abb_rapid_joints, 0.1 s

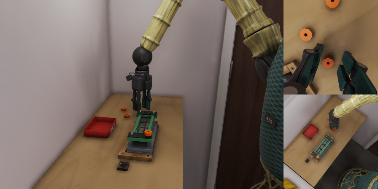R joints 154 24 -8 125 -37 -29 69, 574 -390 930, 1 1 -100, -81 -59 -1, 40. Torso joints 609. Camera 631 663 1364, -5 -94 -34, -100 5 1
MoveAbsJ [153.7,24.0,-8.0,124.7,-36.6,-29.2,68.6], vmax, fine, tool0;
g_MoveTo 39.9;
Set_torso [608.5];

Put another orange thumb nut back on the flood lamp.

MoveAbsJ [153.7,23.8,-7.9,124.9,-37.0,-29.0,69.3], vmax, fine, tool0;
